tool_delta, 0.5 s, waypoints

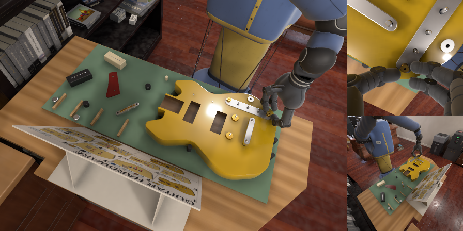R 384 652 424, 0 100 1, -11 -1 99, 14, tips 0 -19 158, 15 18 160, -15 17 160. Base. Camera 716, 6 85 52, 100 -8 0

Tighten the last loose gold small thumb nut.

R501502500500500461501t500500500i500500500m500500500 B500500500
